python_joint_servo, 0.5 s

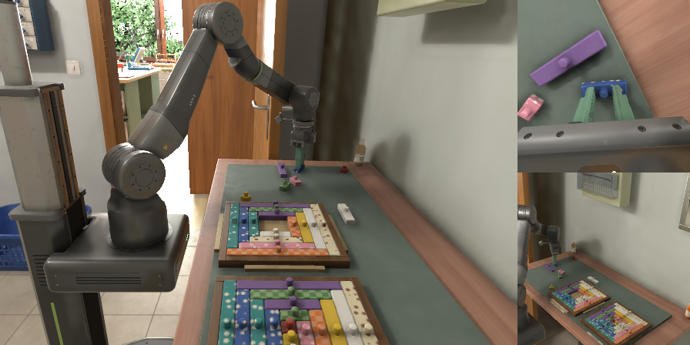R joints -41 43 73 0 64 66, 529 317 45, 0 0 -100, 43 90 0, 25. Torso joints 501. Base. Camera 326 -776 427, 5 93 -36, 100 -4 4
arm.servo_j([-0.709, 0.758, 1.268, -0.003, 1.116, 1.151])
arm.gripper.move(0.025)
torso.move(0.501)
base.move(0.000, 0.000, 0.000)

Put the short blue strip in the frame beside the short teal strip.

arm.servo_j([-0.709, 0.758, 1.268, -0.001, 1.114, 1.150])
arm.gripper.move(0.009)
